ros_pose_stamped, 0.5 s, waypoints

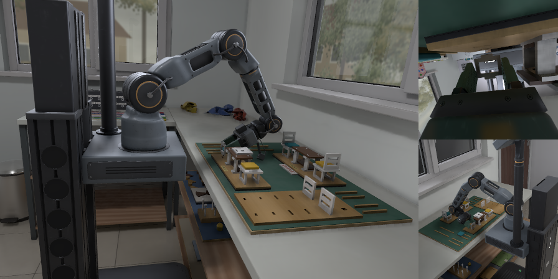R 370 114 64, -86 0 -51, 1 -100 0, 49. Base. Camera 49 -905 372, 23 94 -26, 97 -22 6
pose: {position: {x: 0.3700, y: 0.1137, z: 0.0643}, orientation: {x: -0.870, y: -0.004, z: 0.494, w: 0.001}}
gripper: {position: 0.0491}
base: {forward: 0.0000, left: 0.0000, turn_left: 0.000}

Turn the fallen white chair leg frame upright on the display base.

pose: {position: {x: 0.3712, y: 0.1132, z: 0.0591}, orientation: {x: -0.870, y: -0.003, z: 0.494, w: 0.000}}
gripper: {position: 0.0392}
base: {forward: 0.0001, left: 0.0000, turn_left: 0.000}
